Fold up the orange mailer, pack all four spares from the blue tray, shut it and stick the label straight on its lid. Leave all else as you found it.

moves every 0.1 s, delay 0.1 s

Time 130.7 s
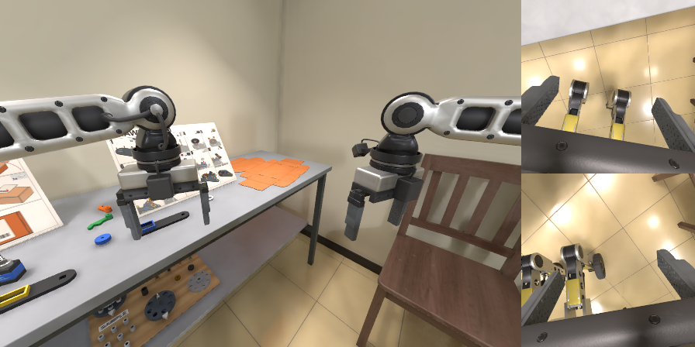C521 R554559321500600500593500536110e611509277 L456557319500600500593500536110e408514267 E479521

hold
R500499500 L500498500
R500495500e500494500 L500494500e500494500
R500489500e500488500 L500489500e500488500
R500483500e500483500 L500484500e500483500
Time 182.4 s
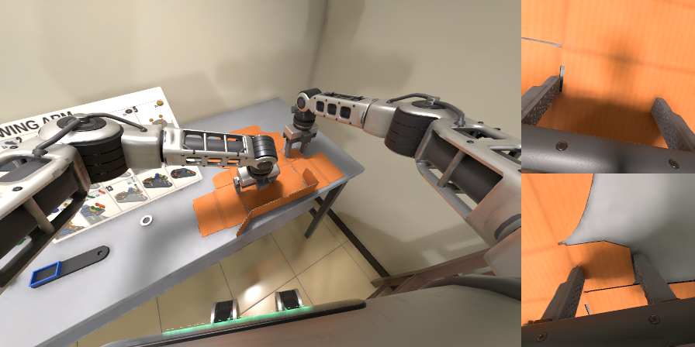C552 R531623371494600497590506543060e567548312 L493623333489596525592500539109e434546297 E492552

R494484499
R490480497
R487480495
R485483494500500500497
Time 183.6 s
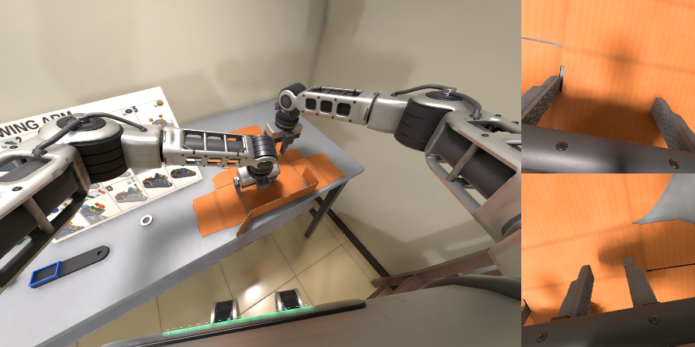C552 R511616362485599503590513543037e570545312 L493623333489596525592500539109e434546297 E492552

R496513499
R499505500500500502497
R499501501500500500497
R500499501499500499504
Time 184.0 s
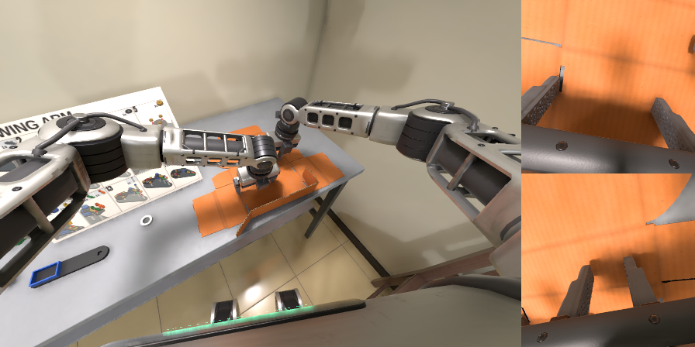C552 R509621361478597506589518542036e572549311 L493623333489596525592500539109e434546297 E492552

R500484502498499496500
R500468502496499493500
R503460503495499492500
R507462504495499493500
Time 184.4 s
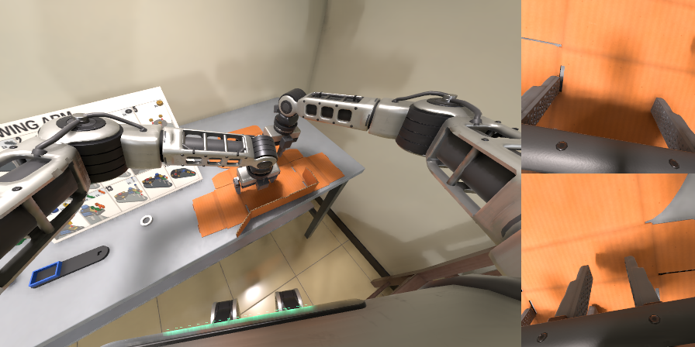C552 R509614361483598504589514543040e571546312 L493623333489596525592500539109e434546297 E492552

R505477504
R502493502499500498500
hold
hold
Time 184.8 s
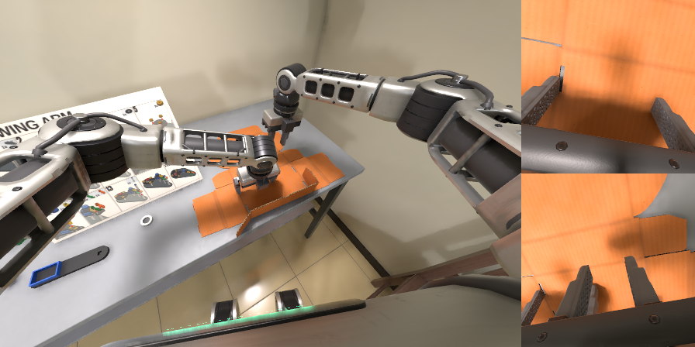C552 R511603362489599499590510543040e569540314 L493623333489596525592500539109e434546298 E492552

R517500510499500499509e504494500
R534499518499500498518
R542499521499500498500
R538504519498500498500
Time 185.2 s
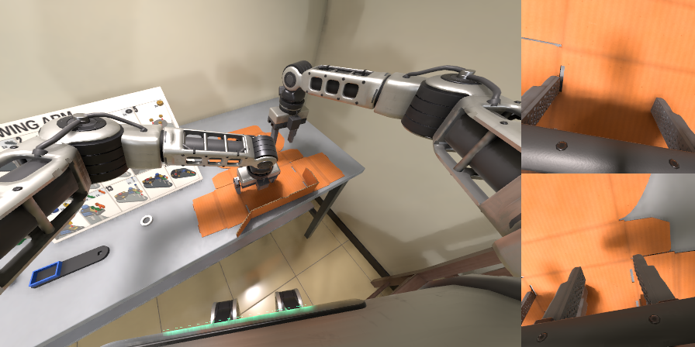C552 R518603365491600499590508543058e571538314 L493623333489596525592500539109e434546297 E492552

R530518515
R520533510
R511542506500500499500
R504542504500500499503
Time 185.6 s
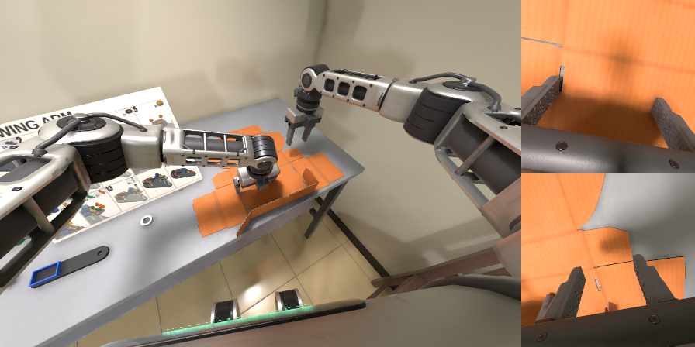C552 R531609371493600497590508542058e572542313 L493623333489596525592500539109e434546297 E492552

R501528502
R500512501
R498507501
R497512500
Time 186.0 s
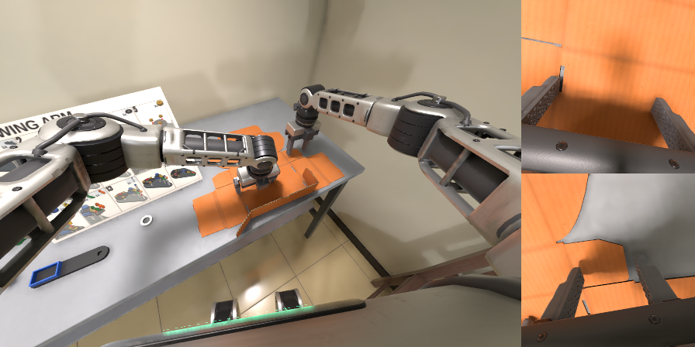C552 R532621372494600497590507543061e568548312 L493623333490596525592500539109e434546297 E492552

R497510500
R498505500
R496503499
R493503498
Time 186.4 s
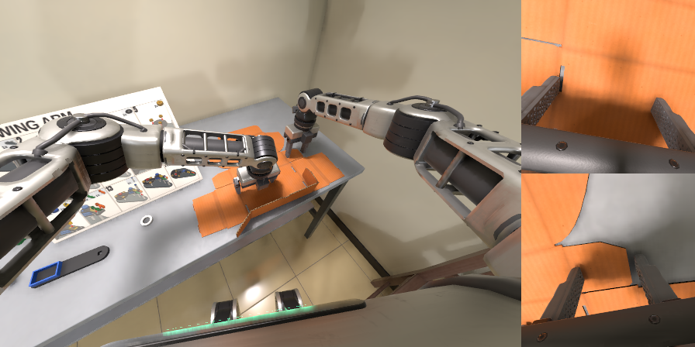C552 R531623372494600498590506542061e567549312 L493623333489596525592500539109e434546298 E492552

R492500498
R493497498
R496493499e504492501
R495489499
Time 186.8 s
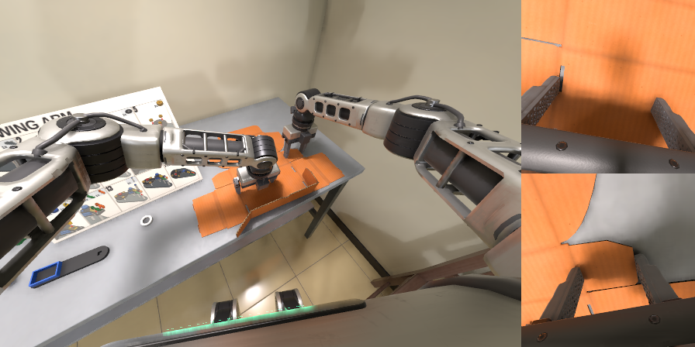C552 R530623371495600498590506542062e567549312 L493623333489596525592500539109e434546297 E492552

R491484497
R487480495
R483480493
R479483491499499502495
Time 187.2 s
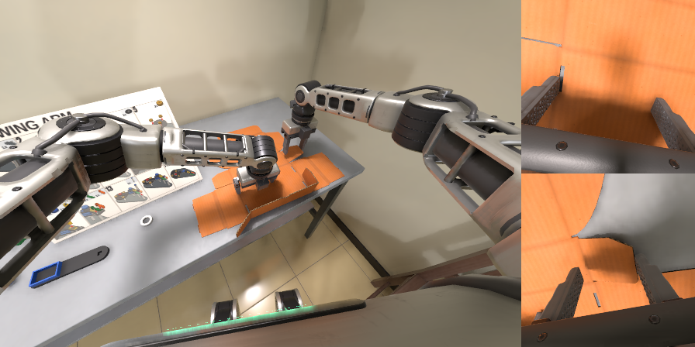C552 R528616370495600498590505542063e569544313 L493623333489596525592500539109e434546297 E492552

R475488489
R470495487499499503487
R468506486499500504500
R467520486500500506489
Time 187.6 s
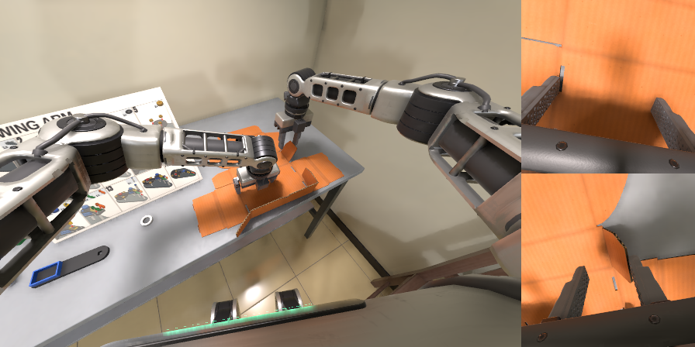C552 R520608367495600499590505542048e569541314 L493623333489596525592500539109e434547298 E492552

R474532489502500509500
R485539494504500509500
R490533497504501510500e510516494
R491520497504501509500
